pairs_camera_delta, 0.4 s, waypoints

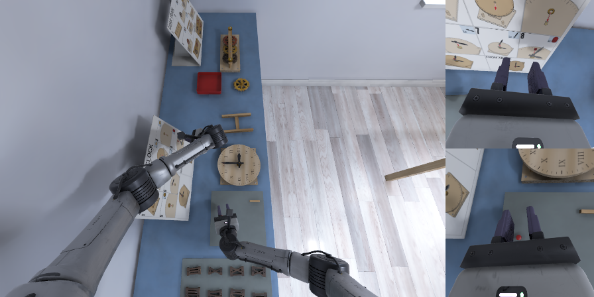R 4 276 868, -16 -56 82, 98 -18 6, 27. L -149 -15 834, -71 17 68, 12 -93 36, 36. Base. Head 0 69. Camera 984, 0 -36 -93

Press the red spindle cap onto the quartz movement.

R: position x=-10 y=+29 z=+2 rotation rx=+0.1 ry=-1.4 rz=-3.6 | L: position x=+0 y=+0 z=+0 | base forward=+0 left=+0 turn_left=+0.0
